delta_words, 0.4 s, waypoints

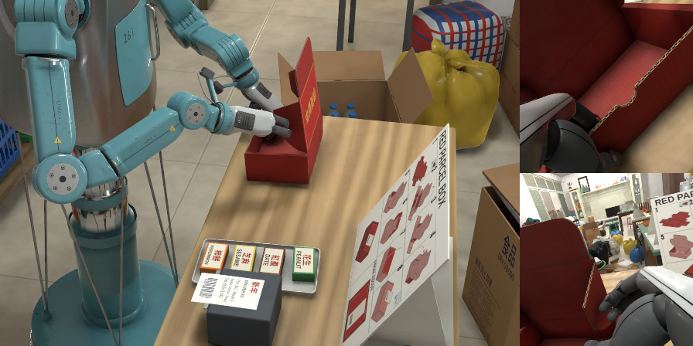R 21 871 1498, 32 57 75, 92 -1 -39, 37, tips 15 23 124, 21 75 125, 4 74 125. L 7 1004 1670, -10 99 3, -96 -11 27, 0, tips 16 -41 123, 21 -52 123, 4 -52 123. Base. Camera 1020, 0 55 83, 100 0 0

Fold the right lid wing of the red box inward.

R right 16 away 34 cw 7 open 1t499498501i501497501m500499500 L left 5 down 14 away 2 tipleft 1t504467481i497521489m501507496 B500500500
